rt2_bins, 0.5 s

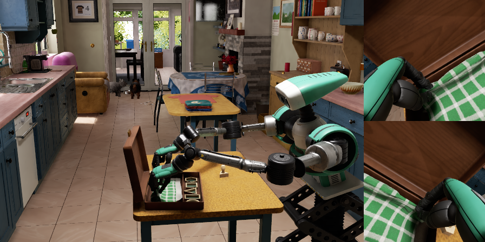R 761 -63 60, 23 9 -97, 97 -11 22, 0, tips 15 41 124, 24 47 125, 6 52 125, -10 43 56, -22 42 51. L 785 131 57, 20 -13 -97, -97 14 -22, 0, tips 14 -35 124, 24 -49 125, 6 -51 125, -10 -43 56, -22 -42 51. Base. Camera 881 1632 714, -13 -96 -24, -99 13 0

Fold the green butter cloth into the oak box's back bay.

0 131 127 112 127 123 128 255 128 128 128 128 128 128 128 128 128 128 128 128 128 128 128 131 128 112 127 124 128 255 128 128 128 128 128 128 128 128 128 128 128 128 128 128 128 128 128 128
